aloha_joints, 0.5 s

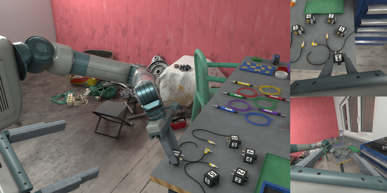R joints 48 24 -18 117 -88 71 1, 577 -11 334, 16 97 -19, 93 -21 -31, 128. L joints 42 60 -41 122 -130 94 63, 589 397 48, 42 11 -90, 28 -96 1, 39. Torso joints 644. Camera 974 -295 705, -53 70 -47, 80 60 1
[0.731, 1.042, -0.716, 2.137, -2.272, 1.639, 1.091, 0.31, 0.831, 0.415, -0.321, 2.037, -1.543, 1.236, 0.024, 1.00, 0.644]

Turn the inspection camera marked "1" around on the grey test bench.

[0.866, 0.901, -0.860, 2.114, -2.350, 1.914, 1.576, 0.00, 0.831, 0.415, -0.321, 2.038, -1.543, 1.236, 0.023, 1.00, 0.645]
